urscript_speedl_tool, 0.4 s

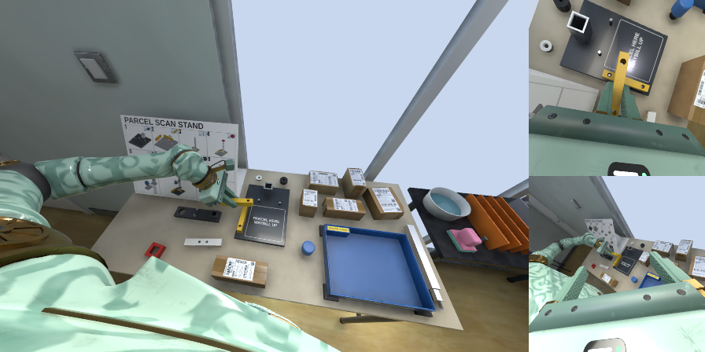R 303 124 122, -64 45 63, 77 32 55, 110. L -101 503 317, 50 87 -2, -3 0 -100, 15. Base. Head 22 49. Camera 593, 0 76 65, 100 0 0

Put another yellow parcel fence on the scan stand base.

speedl(in_tool([0.000, 0.000, 0.000, 0.00, 0.00, 0.00]), a=5) # right
rq_move(0) # right
speedl(in_tool([0.177, -0.083, 0.093, -0.13, 0.00, 0.19]), a=5) # left
rq_move(255) # left
set_base([0.000, 0.000, 0.000])
set_head([0.00, 0.00])
